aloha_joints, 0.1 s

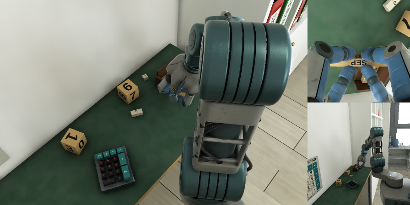R joints 26 34 -4 138 -16 32 -14, 433 -291 84, 32 -7 -95, 76 -57 29, 20, tips 0 -21 157, 19 0 156, 0 18 156, -21 0 156. Torso joints 489. Camera 145 165 765, 37 -45 -81, -79 -61 -3
[0.447, 0.599, -0.067, 2.414, -0.286, 0.553, -0.244, 0.12, 0.000, -0.021, 0.157, 0.019, 0.000, 0.156, 0.000, 0.018, 0.156, -0.021, 0.000, 0.156, 0.489]

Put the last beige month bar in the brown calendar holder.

[0.553, 0.546, -0.043, 2.411, -0.337, 0.503, -0.598, 0.03, 0.000, -0.013, 0.154, 0.010, 0.000, 0.152, 0.000, 0.008, 0.152, -0.010, 0.000, 0.151, 0.489]
